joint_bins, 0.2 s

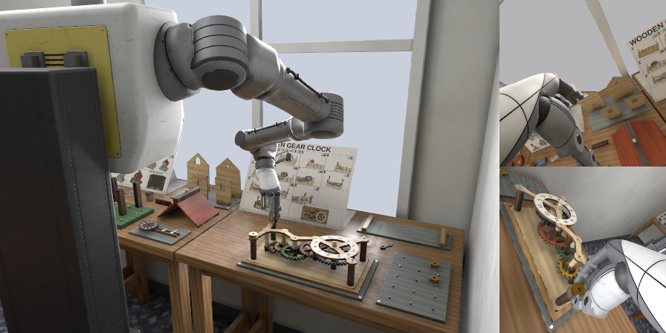R joints 58 35 -79 84 91 -101 -143, 538 -207 98, 0 0 -100, -91 -41 0, 15, tips 16 33 134, 26 66 135, 6 64 135, -11 47 60. L joints 80 66 -88 123 47 -66 88, 649 203 370, 0 0 -100, -100 0 0, 104, tips 9 10 133, 25 -112 135, 6 -113 135, -11 -113 131. Torso joints 911. Base. Camera -565 -525 607, 90 32 -29, 33 -94 -2

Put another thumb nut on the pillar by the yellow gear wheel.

118 135 148 121 146 143 177 1 128 128 128 128 128 128 128 128 128 128 128 128 128 128 128 128 128 128 128 255 128 128 128 128 128 128 128 128 128 128 128 128 128 128 128 128
